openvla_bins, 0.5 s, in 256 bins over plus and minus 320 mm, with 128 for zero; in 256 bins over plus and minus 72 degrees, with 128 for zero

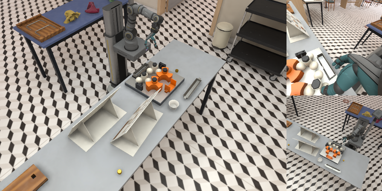R 68 -404 1763, 27 92 28, -91 14 39, 60, tips 12 3 104, 20 75 105, 6 75 105. Base. Camera 1334, 1 -66 -75

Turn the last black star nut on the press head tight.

done
